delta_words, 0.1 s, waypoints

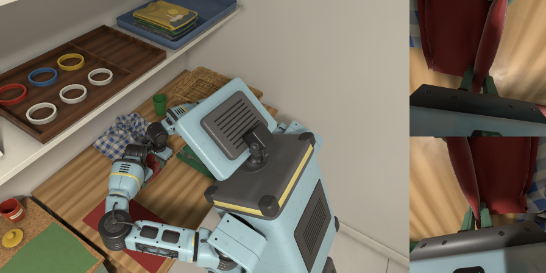R -131 1048 765, 1 100 -1, -83 1 56, 13. L -203 1052 661, 0 100 0, 83 0 -56, 21. Base. Camera 1867, 5 74 67, 100 -7 0

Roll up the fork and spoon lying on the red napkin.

R right 1 up 15 away 1 tipaway 0 close 1 L up 16 tipaway 0 close 3
